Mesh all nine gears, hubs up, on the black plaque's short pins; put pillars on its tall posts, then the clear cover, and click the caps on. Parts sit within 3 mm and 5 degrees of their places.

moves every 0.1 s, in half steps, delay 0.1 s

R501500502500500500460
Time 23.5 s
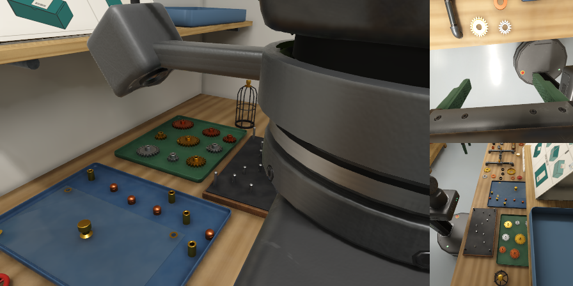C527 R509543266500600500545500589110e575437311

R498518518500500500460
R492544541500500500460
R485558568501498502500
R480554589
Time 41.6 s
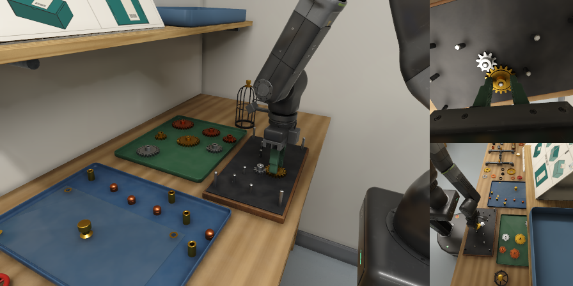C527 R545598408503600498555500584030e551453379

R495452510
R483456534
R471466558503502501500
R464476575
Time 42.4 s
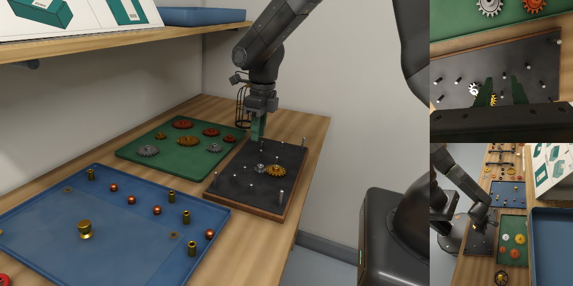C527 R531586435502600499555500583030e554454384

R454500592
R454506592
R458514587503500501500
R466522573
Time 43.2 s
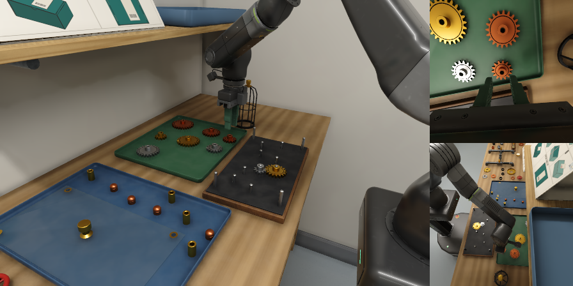C527 R517595464500600499557501582030e545473402

R499500498
hold
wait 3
R500498496
hold
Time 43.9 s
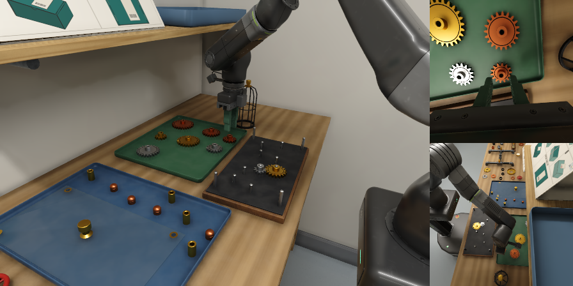C527 R517595464500600499557501582030e545473402

hold
hold
R499516498
R499534498
R501536497
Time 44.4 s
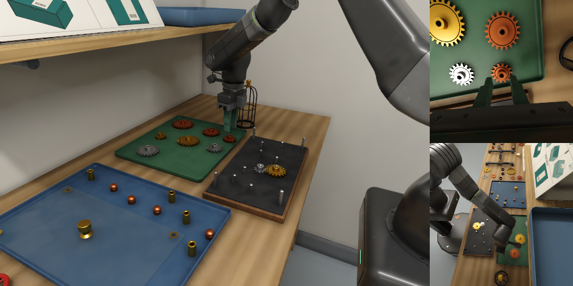C527 R517597464500600500557500582030e544475403

R501524497
R501514497
R501506497
hold
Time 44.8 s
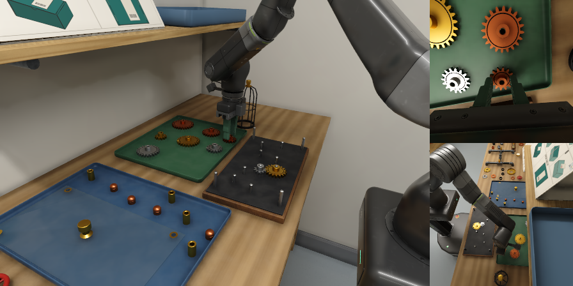C527 R517603464500600499557501582030e543477404

hold
R499498498502500499470
hold
hold
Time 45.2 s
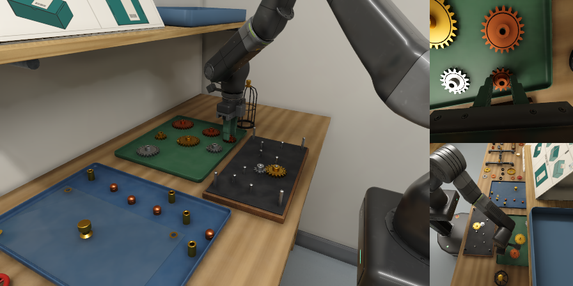C527 R517603464500600500557500582028e543478404

hold
R502494499
R502476499
R504454494
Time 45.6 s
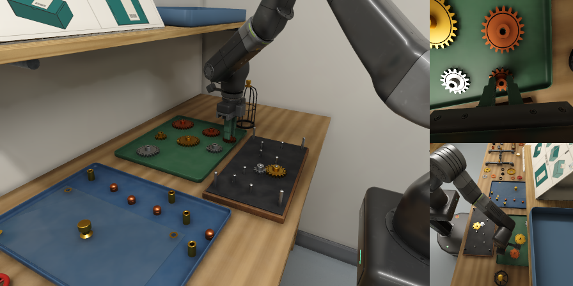C527 R517601464500600500557500582018e543476404

R514438475
R528434455
R542440437
R552452427
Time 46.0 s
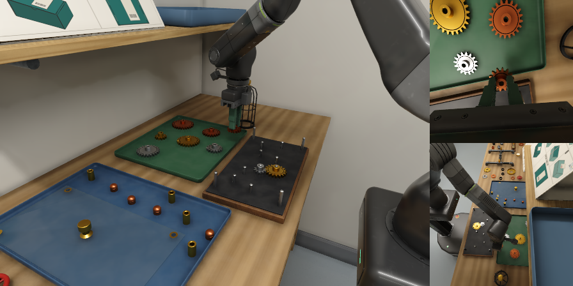C527 R523588456500600501557500582018e550464395

R555466419498502501500
R556480417
R557492414500502500500
R556500417
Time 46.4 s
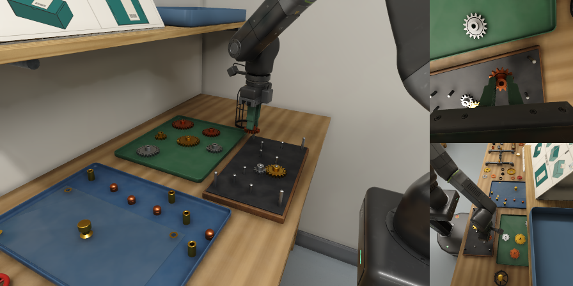C527 R533584440499600500558500582018e556455387

R555506419
R551508425499502498500
R541508439
R529508457
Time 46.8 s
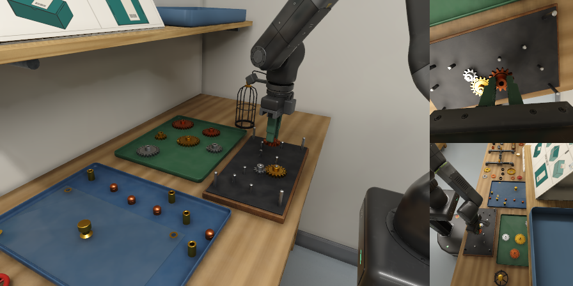C527 R545585424500600500559500581018e561448378

R515504477
R505500492
hold
hold
hold
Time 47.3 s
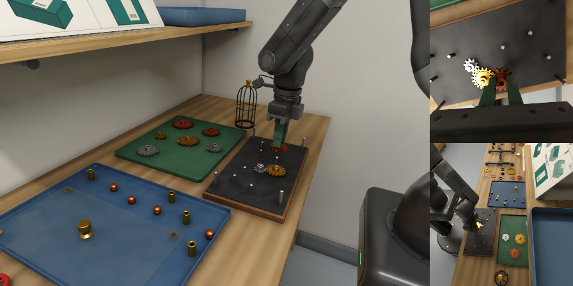C527 R547586420500600500559500581018e562447377

hold
R502500499
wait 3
R499516498
R499534498
